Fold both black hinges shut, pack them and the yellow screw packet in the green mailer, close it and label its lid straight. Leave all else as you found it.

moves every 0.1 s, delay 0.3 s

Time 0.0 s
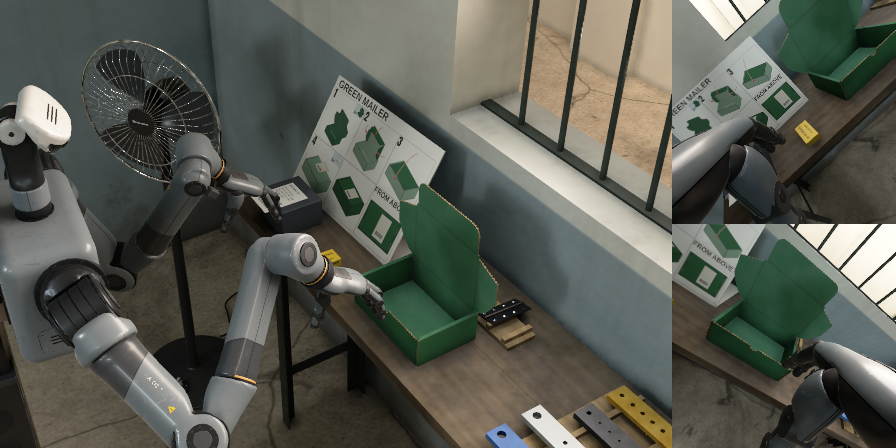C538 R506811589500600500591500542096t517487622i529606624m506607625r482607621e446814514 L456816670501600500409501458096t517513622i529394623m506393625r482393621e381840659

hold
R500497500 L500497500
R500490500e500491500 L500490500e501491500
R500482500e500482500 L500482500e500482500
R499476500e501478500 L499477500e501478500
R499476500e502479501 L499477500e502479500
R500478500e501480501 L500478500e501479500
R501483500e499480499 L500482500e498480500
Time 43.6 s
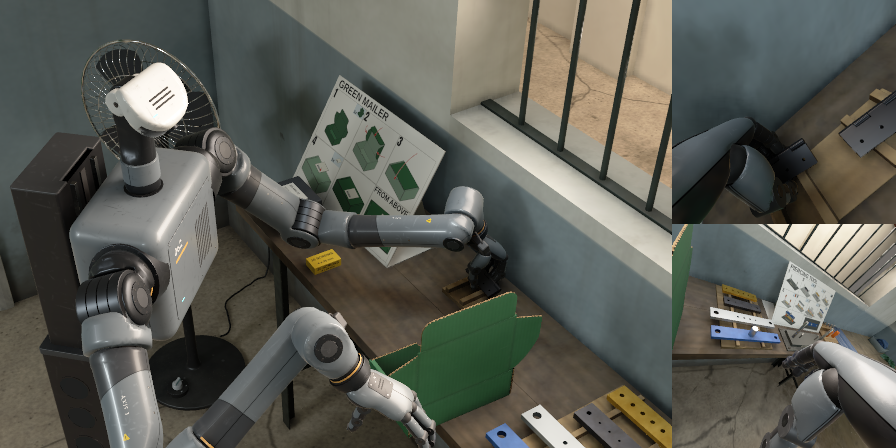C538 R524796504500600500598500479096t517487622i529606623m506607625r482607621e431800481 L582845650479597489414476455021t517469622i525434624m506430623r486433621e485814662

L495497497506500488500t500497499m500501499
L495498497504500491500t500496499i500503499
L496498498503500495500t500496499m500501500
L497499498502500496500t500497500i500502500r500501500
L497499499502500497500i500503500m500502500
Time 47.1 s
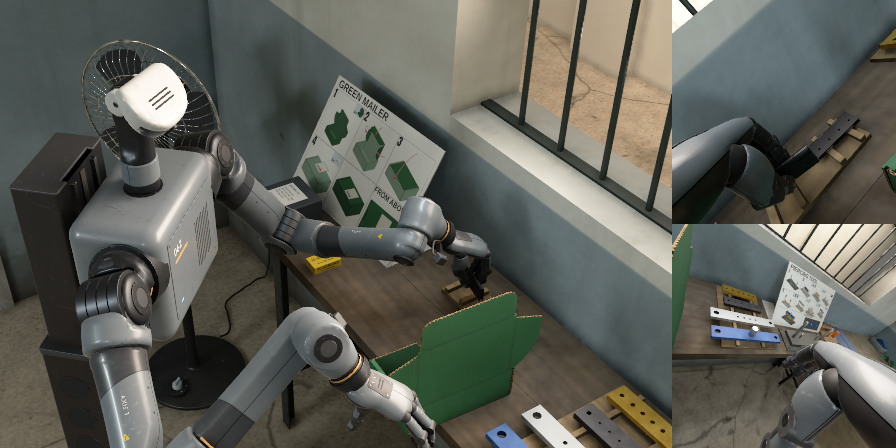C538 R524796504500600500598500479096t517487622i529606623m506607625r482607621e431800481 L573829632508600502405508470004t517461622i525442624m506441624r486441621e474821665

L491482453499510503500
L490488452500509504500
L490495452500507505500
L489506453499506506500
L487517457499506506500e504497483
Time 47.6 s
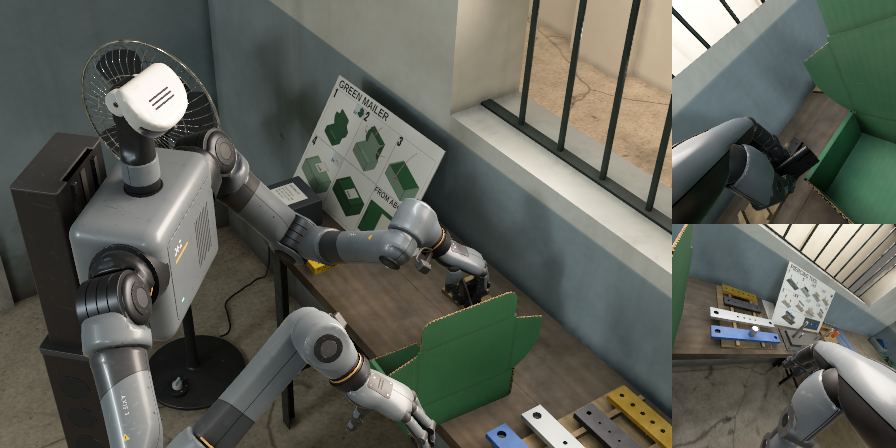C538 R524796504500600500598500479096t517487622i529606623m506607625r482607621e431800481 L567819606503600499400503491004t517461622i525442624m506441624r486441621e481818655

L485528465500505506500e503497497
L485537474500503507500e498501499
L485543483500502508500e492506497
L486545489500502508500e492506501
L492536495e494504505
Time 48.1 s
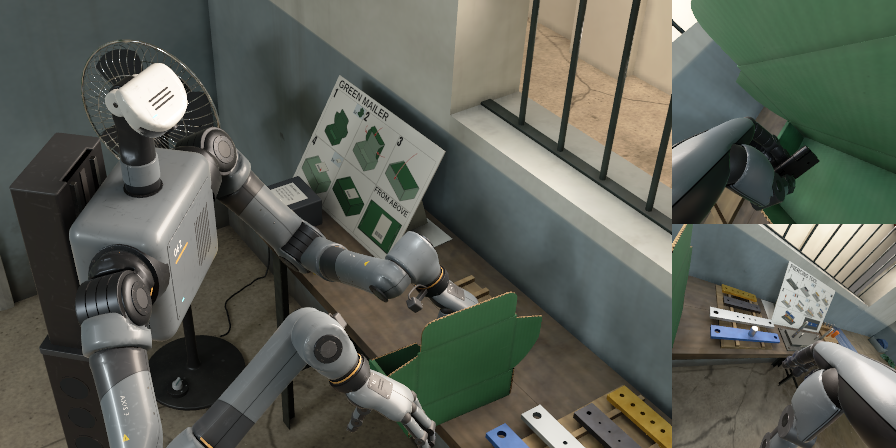C538 R524796504500600500598500479096t517487622i529606623m506607625r482607621e431800481 L559828583492600500400492502004t517461622i525442624m506441624r486441621e485816645

L497523500500500501500t502489496i499508497r500501500e496504504
L499514501t501496499i500503499m500501499r500501500
L500509500t500501500i500499500m500499500r500499500
L502503500t500501500i500499500m500498500r500498500
L503502500t500501500i500498500m500497500r500497500
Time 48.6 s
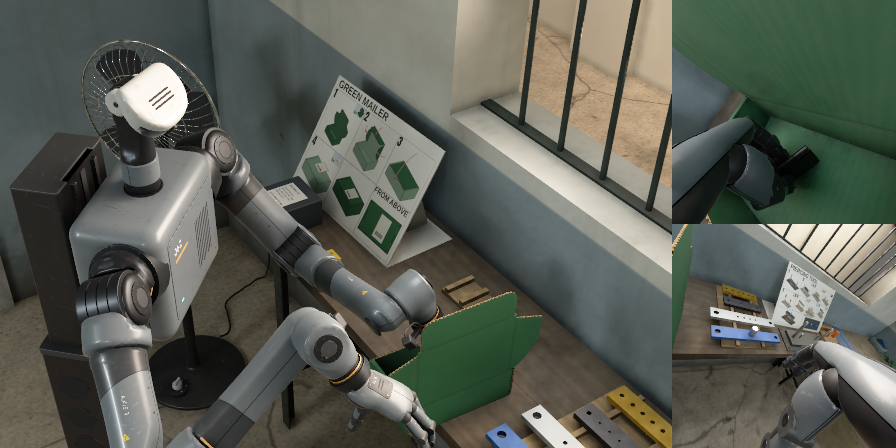C538 R524796504500600500598500479096t517487622i529606623m506607625r482607621e431800481 L555846579483598501402482504004t517461622i525442624m506441624r486440621e481818646

L504500500t500502500i500497500m500497500r500497500
L504499500t500506500i501492500m500494500r499493500
L504499500t500515501i501485501m500489501r499491500
L504498500t500518501i502481501m500488501r499490500
L504498500t500512501i502482501r499492500
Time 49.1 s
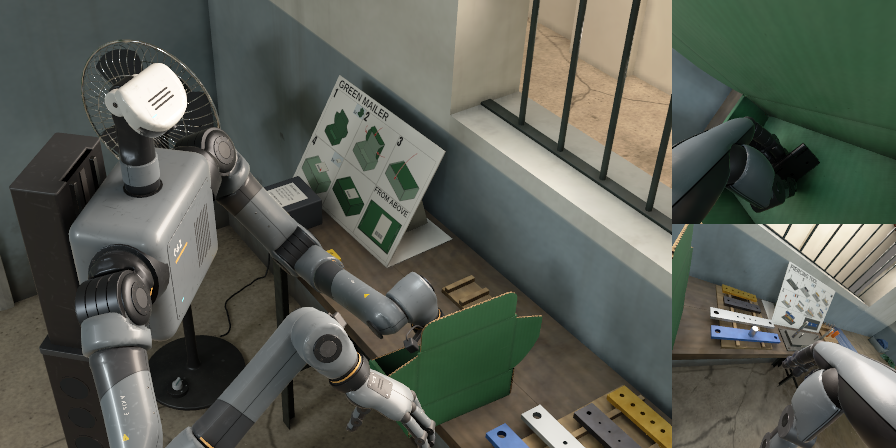C538 R524796504500600500598500479096t517487622i529606623m506607625r482607621e431800481 L556847579483598501402483504010t517465622i525439624m506438624r486438621e481818646

L504499500i501485500r500495500
L504500500
L504500500
L504499500i500498500
L504497499i500500501
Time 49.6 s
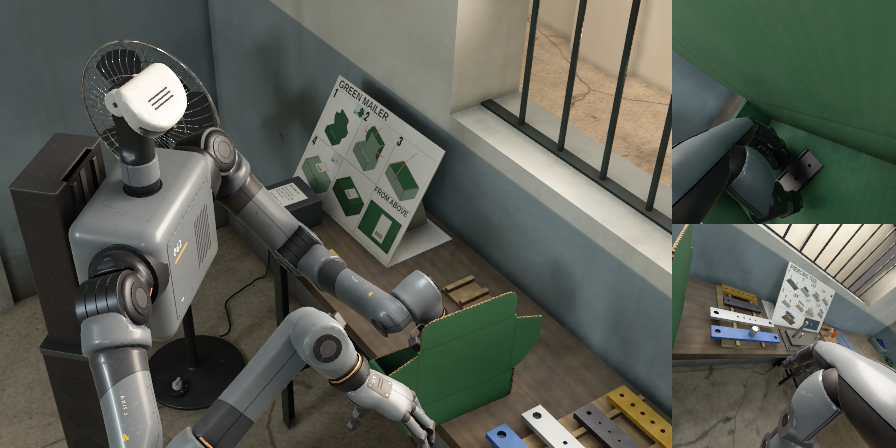C538 R524796504500600500598500479096t517487622i529606623m506607625r482607621e431800481 L558846579483599501402483504043t517481624i527419624m506425625r485425621e483817645

L502487499i500504501
L501475501t500504500m500496500r500496500
L505464506500496496500t500510500i500498500m500490500r499490500
L510459512500491493500t500513500i501493500m500487500r499487500
L516462520499489493500
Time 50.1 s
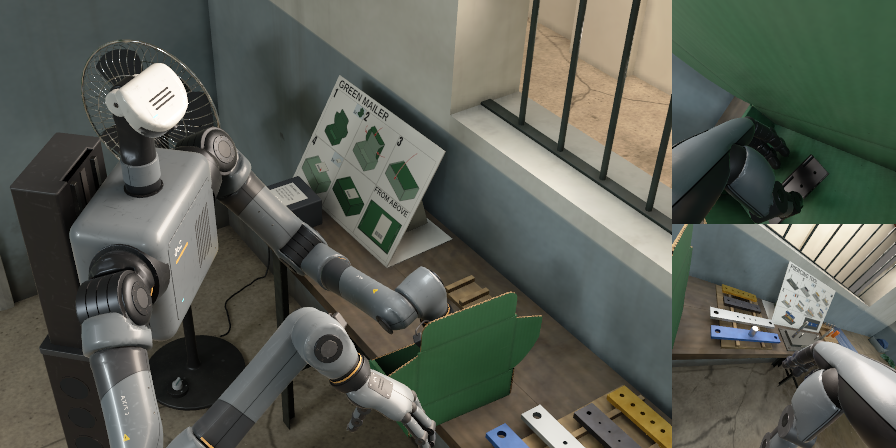C538 R524796504500600500598500479096t517487622i529606623m506607625r482607621e431800481 L560842579483598501402483504044t517482624i527418625m506425625r485425621e484816644

L522469528499489494500
L529481533500489495500
L533492534500489497500e511489510
L536502533500488499500
L537509531500487501500
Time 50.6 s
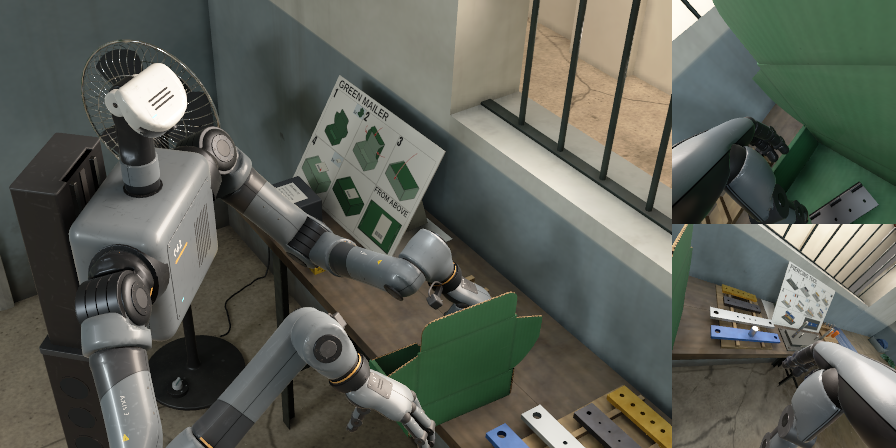C538 R524796504500600500598500479096t517487622i529606623m506607625r482607621e431800481 L569823589494600497401494487066t517494624i527412625m506412625r484412621e488813645

L535514531499487502500
L534516532499487503500
L531517535499487505500
L527516534499487506500
L516510522500492504500
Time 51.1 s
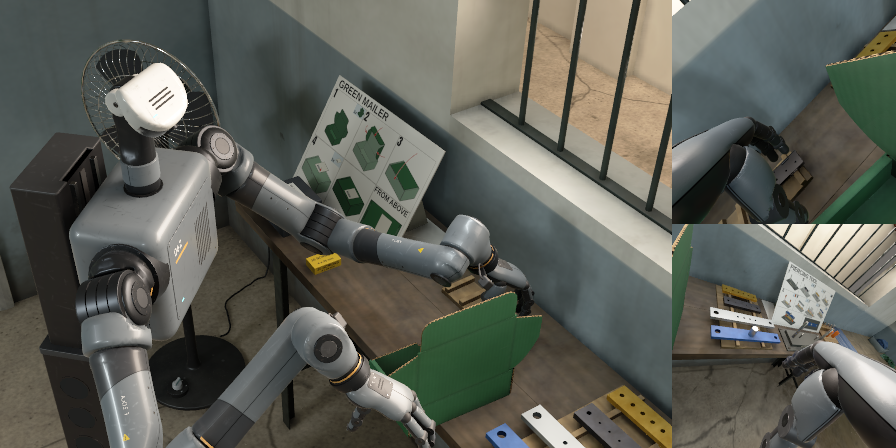C538 R524796504500600500598500479096t517487622i529606623m506607625r482607621e431800481 L588827607493600495407492464067t517495624i527412625m506411625r484411621e495806647

hold
hold
L499499500
L500502500
L500516500
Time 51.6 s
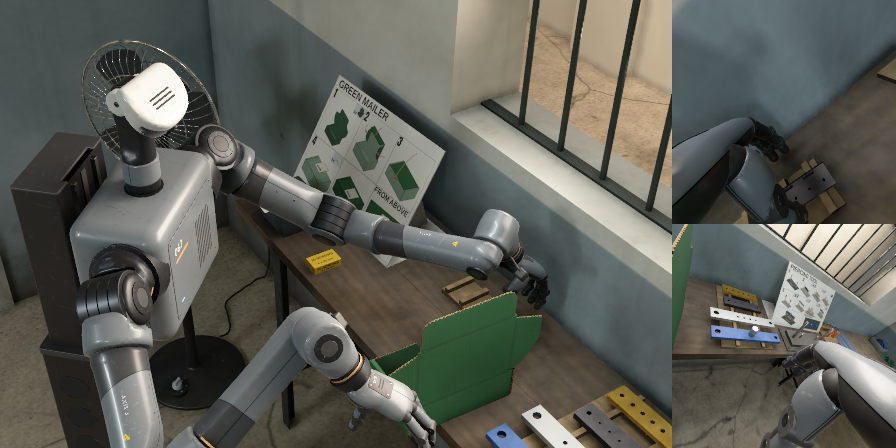C538 R524796504500600500598500479096t517487622i529606623m506607625r482607621e431800481 L597832618487599493414485451067t517495624i527412625m506411625r484411621e500798645

L500528500499500501500
L500529500
L500523499t500497500i500502500m500503500r500502500
L501513500499500501500t500491500i499507500m500508500r501508500
L502504501t500488500i499511500m500512500r501512500
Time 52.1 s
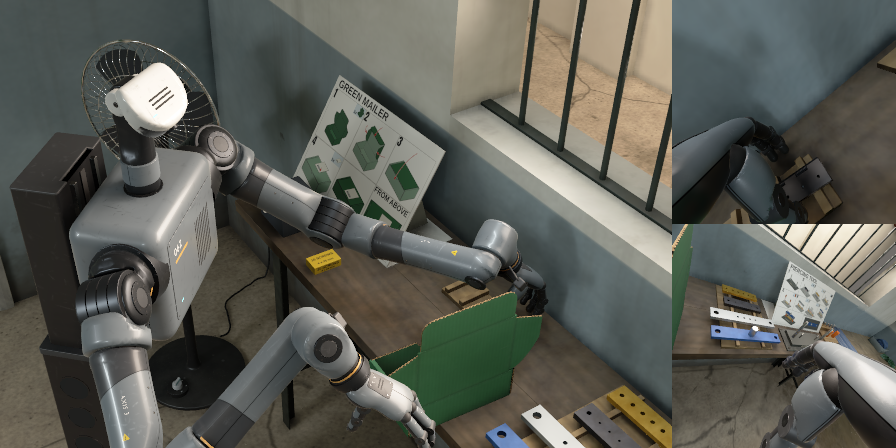C538 R524796504500600500598500479096t517487622i529606623m506607625r482607621e431800481 L598840618486599492414484451067t517495624i527412625m506411625r484411621e499800645

L502500501499500502500t500489500i499511500m500512500r501512500
L502500501499500502500t500501500i500499500m500499500r500504500
L502499502499500502500t500495499i500502499m500500499r500503500
L502499502499500502500t501486498i499508499m500504499r500503500
L502500502499500502500t502478496i499513498m500508498
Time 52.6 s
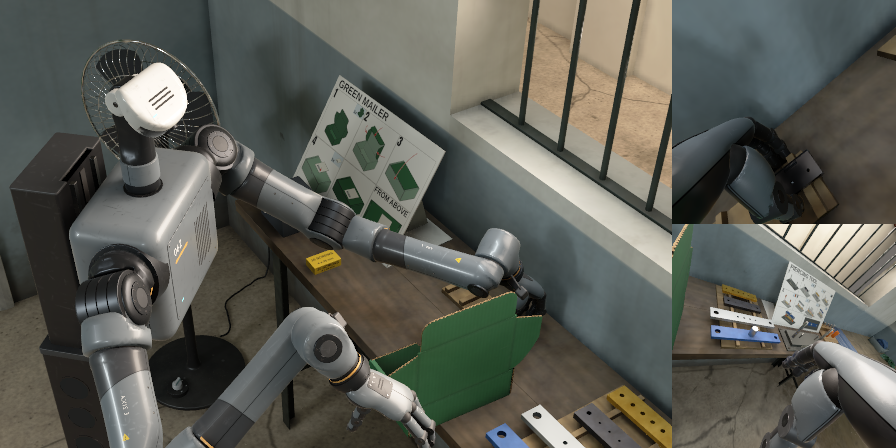C538 R524796504500600500598500479096t517487622i529606623m506607625r482607621e431800481 L598845618483598491415481452045t517484624i526422625m506424625r485424621e500799643

L502500501i499511498m500507499
L502499501499500501500t501487497i499510498m500507499r501506500
L502499501498500502500t499512502i500497501m500499501r500501500
L502499501t498517503r500499500
L501499501500500501500t499511503m500497502r500500499
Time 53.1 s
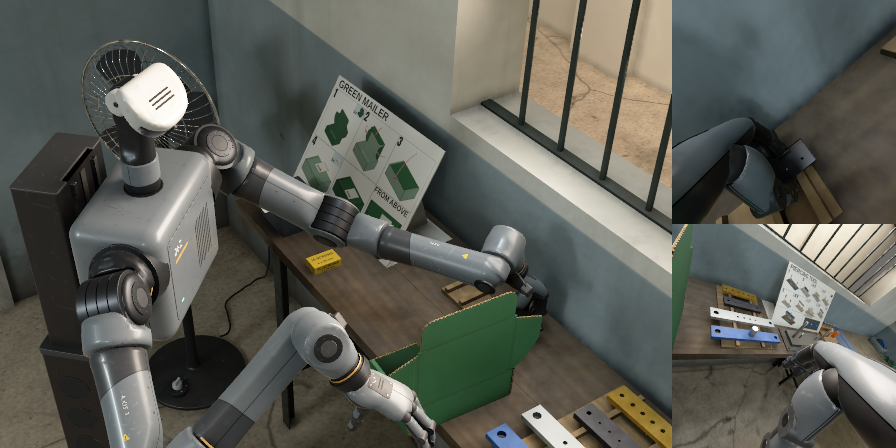C538 R524796504500600500598500479096t517487622i529606623m506607625r482607621e431800481 L599845619480597489415477452021t518467621i526431623m506429623r485427621e501797642

L500498500502500498500i500500501m500501501
L499498499503500494500t500497500i500502500r500502500
L498498499504500492500
L497498499505500491500t500495500i500504500m500503500r500502500
L496497498506500489500t500496500i500502500m500501500r501506500
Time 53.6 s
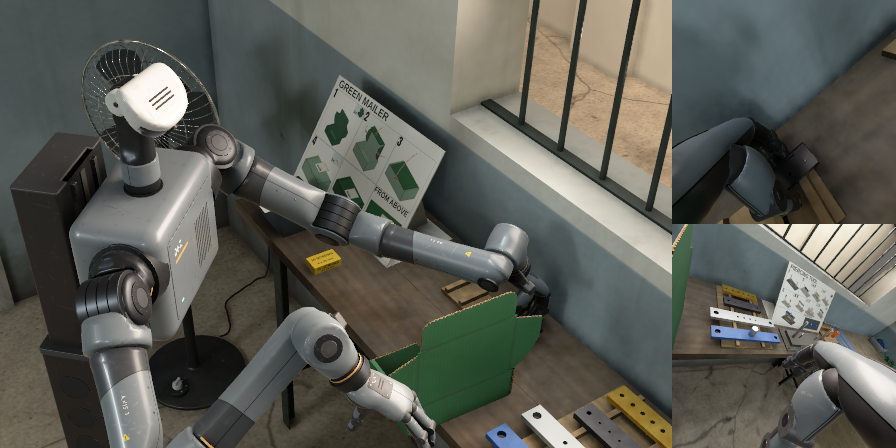C538 R524796504500600500598500479096t517487622i529606623m506607625r482607621e431800481 L600844619481598489415478452035t517479624i526427625m506428625r485429621e502795641

L495497498507500489500t501489498i500506499m500503499
L495498497505500492500t502482495i499509497m500504498r500502500e492510510
L496498498503500495500t502479494i499511497m500505498r500503499
L497498499502500496500t501479494i499512497m500506498r500504499
L497499499502500496500t501485496
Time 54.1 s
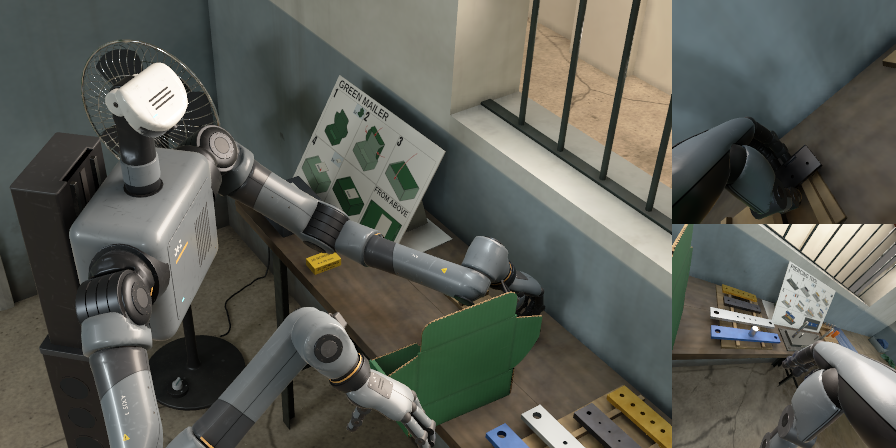C538 R524796504500600500598500479096t517487622i529606623m506607625r482607621e431800481 L599843618499600500413499451030t517476624i526430625m506430625r486432622e496804646

L498499498t500493498i500505499m500504499
L498499499501500499500i500504499m500503500r500502499
L498499499m500503500r500502499
L498499500t501495498i500504499m500503500
L498498499501500499500t501494499r500501500
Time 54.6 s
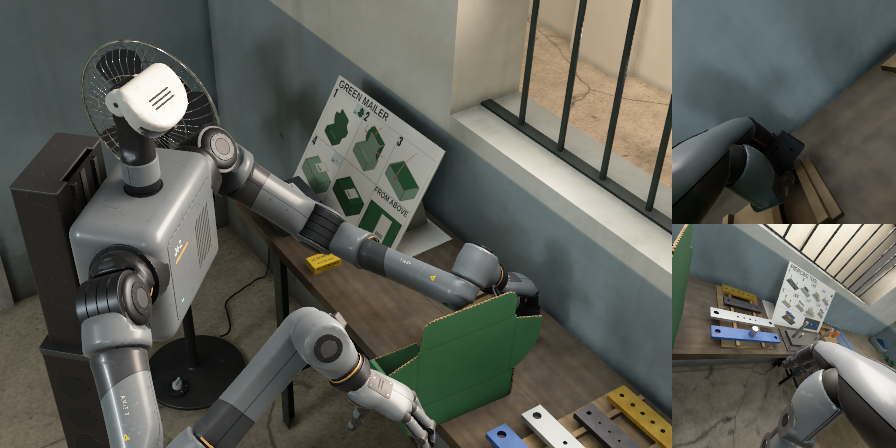C538 R524796504500600500598500479096t517487622i529606623m506607625r482607621e431800481 L598843618506600503413507451003t518458620i525441622m506437622r486435621e494807649

Li500504500m500502500
Lt501494498m500502500r500501500
L500499500t501493498i500505500m500503500
L500496500t501492497m500504499r500502500
L499491500i500505498m500504499r500501500
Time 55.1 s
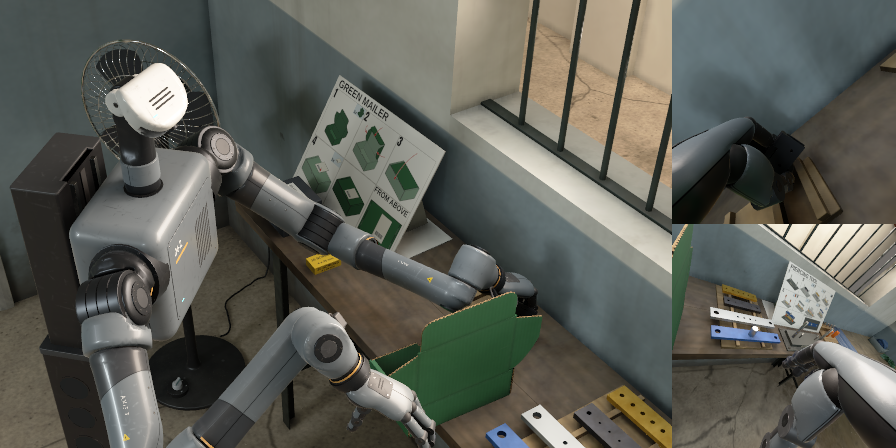C538 R524796504500600500598500479096t517487622i529606623m506607625r482607621e431800481 L597842617507600505413508451000t518457620i524443622m506440623r486436620e494807649

L499483500t501491497i500505498m500504499
L500479500i500505498m500504499r500501500
L500485500
Lt501492497i500506498
Li499507498r500501500
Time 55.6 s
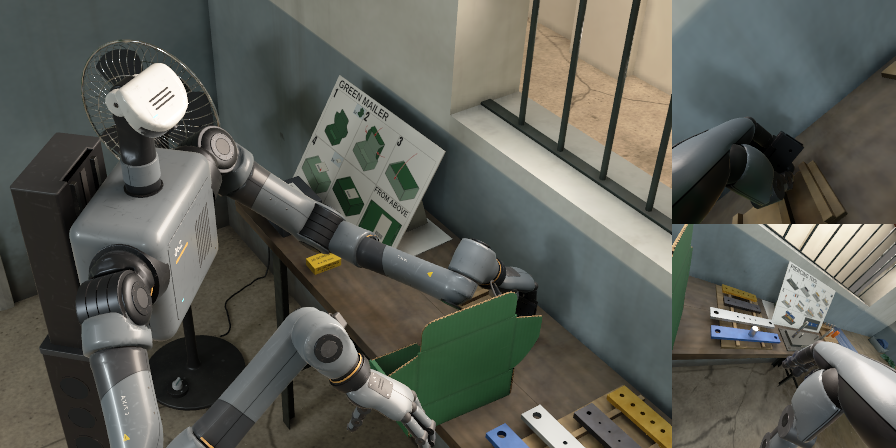C538 R524796504500600500598500479096t517487622i529606623m506607625r482607621e431800481 L597837617507600504413509451000t518455620i524445623m506443623r486438620e494807649

hold
L498497499500501500500
L485486496500506502500t501492497m500502500r500501500
L471476493500512504500
L463477486500514505500m500503499
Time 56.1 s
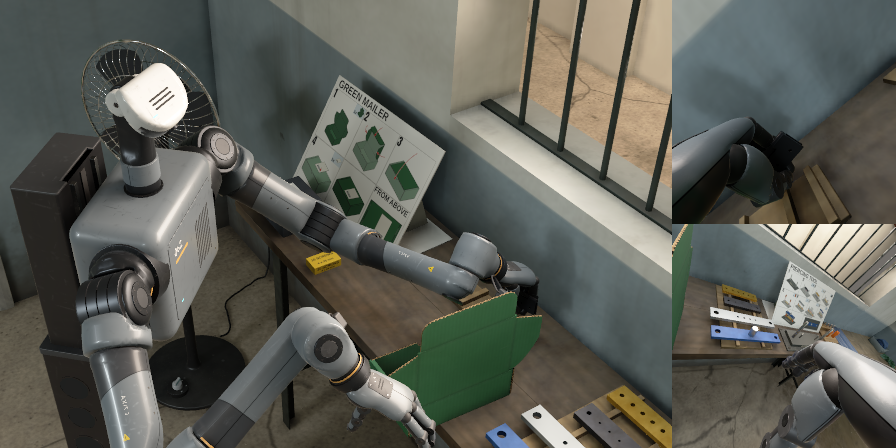C538 R524796504500600500598500479096t517487622i529606623m506607625r482607621e431800481 L597835617507600505413508451000t517455620i524445623m506444623r486439620e495806649

L460483479501513506500t502491497i499507498r500501500
L460489473501512506500i499508497
L463492469500512506500m500503499r500501500e493506497
L465495467500511506500t502490496r500501500e495504494
L465496465499510506500e496505489
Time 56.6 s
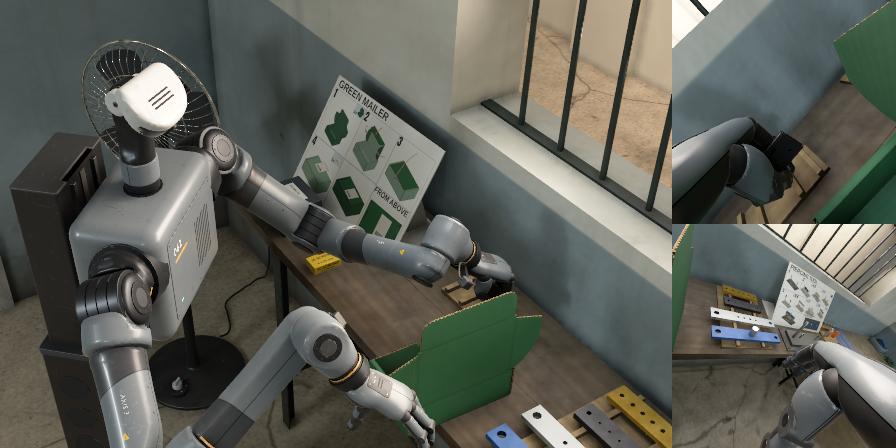C538 R524796504500600500598500479096t517487622i529606623m506607625r482607621e431800481 L579825610501600504404502471000t517455620i524445624m506445623r486440620e490811654

L467498463499509505500r500501500
L469501462499508505500i499508497m500503499r500502500
L470505462499508505500
L471510463498507504500e494504486
L472519468498506504500i499509497e496502497
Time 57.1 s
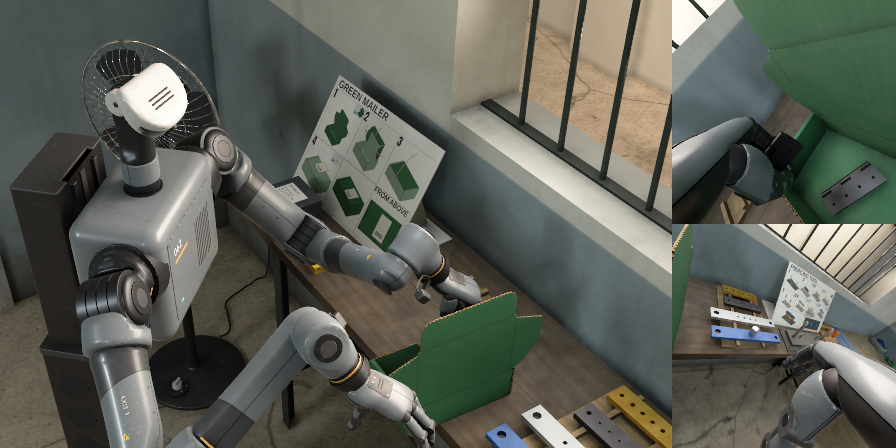C538 R524796504500600500598500479096t517487622i529606623m506607625r482607621e431800481 L560823591493600504401493489000t517455621i524445623m506446623r486441621e487814649

L473528476498505504500r500502499e493505503
L476537487498504504500e485512507
L479540495497503504500t502489495e481515509
L488532499498502502500r500501500
L496522501t501492496i499507497
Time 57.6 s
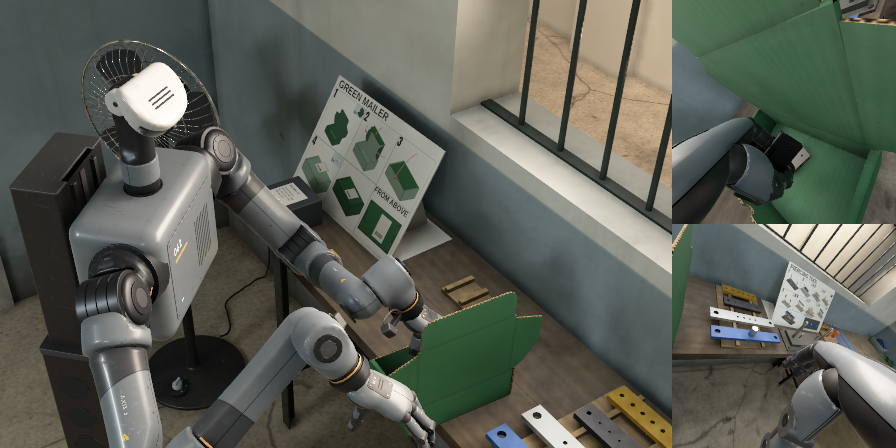C538 R524796504500600500598500479096t517487622i529606623m506607625r482607621e431799481 L544834574485599502401485502000t517455621i524445624m506446623r486442620e484816645

L499515501t500497499i500502499m500501500r500501500
L501509500t500501500i500499500m500499500r500499500
L502504500t500501500i500498500m500498500r500498500
L503500500t500502500i500497501m500497500r500497500
L504500500t500502500i500496501m500497500r500497500
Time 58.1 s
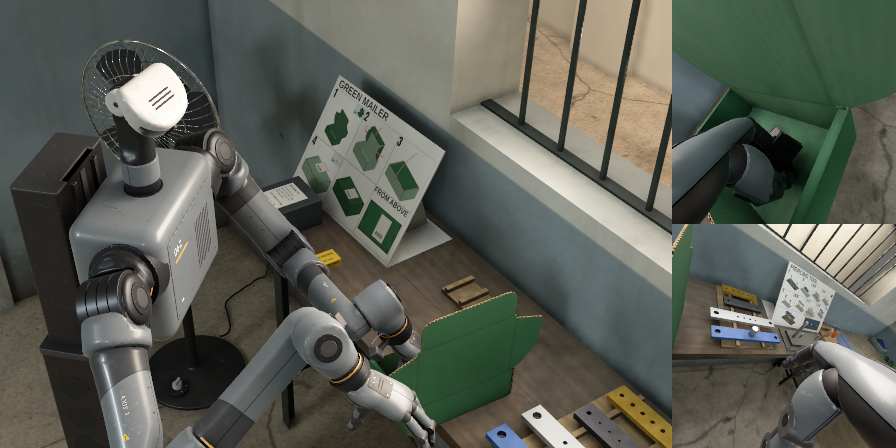C538 R524796504500600500598500479096t517487622i529606623m506607625r482607621e431800481 L540848573483599501402483504000t517456621i524445624m506446623r486442621e477821648

L504499500t500506501i501492501m500493500r499495500
L504499500t500515502i502483501m500489500r499490500
L504498500t501524502i502477501m500484501r499490500
L504498500t501524501i502476500m500487501r499489500
L504499500t500512500i502481499
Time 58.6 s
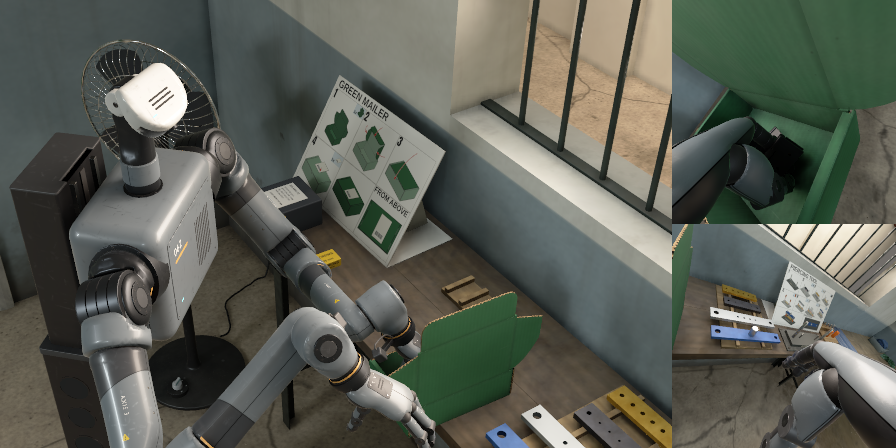C538 R524796504500600500598500479096t517487622i529606623m506607625r482607621e431800481 L541848573483599501402483504004t517461622i525442624m506440623r486437621e478821648

L504500500t500502500i501487499
L504500500i501494500m500498500r500499500
L504500500i500498501
L504497500i500501501
L502487500i500503501
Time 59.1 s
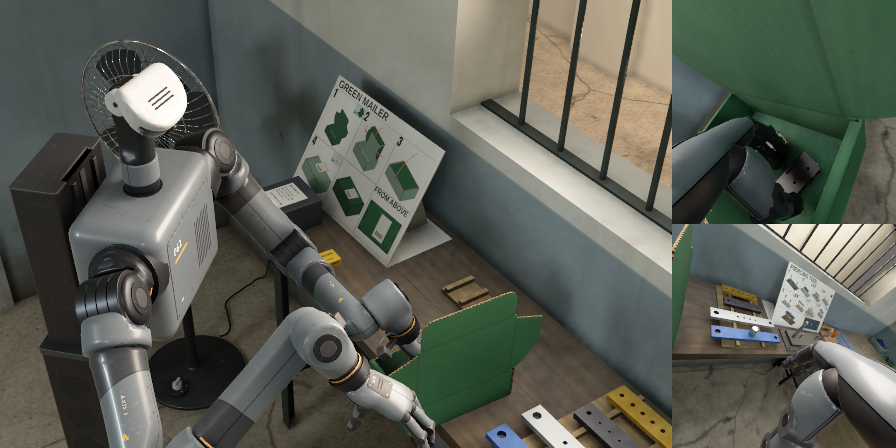C538 R524796504500600500598500479096t517487622i529606623m506607625r482607621e431800481 L544847573483599501402483504046t517483623i527416623m506426624r485424621e479820647

L501477500500501500500t499498500i500502500m500502500r500502500
L501476502499507499500t499496500i499508500m500504500r500505500
L502481505499513498500i499512500
L503484509499516498500t500496500i499512500m500504500r500504500
L503485511499517498500t500499500i500499500m500500501
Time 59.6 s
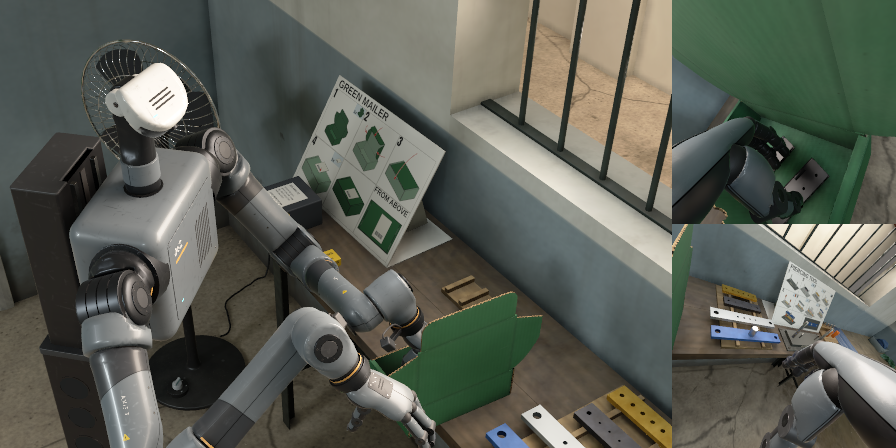C538 R524796504500600500598500479096t517487622i529606623m506607625r482607621e431800481 L545840573483599501402483506043t517481624i527418624m506426624r485425621e481819646

L503487513499516498500t501492499i500499500m500503500r500502500
L504489514498516498500t500501500i500500501m500499500e502495522
L503490515498516498500t501494499i499506500m500502499
L504490516498516498500t500502500i500501500m500501500
L504492517498516498500i500501499m500500501
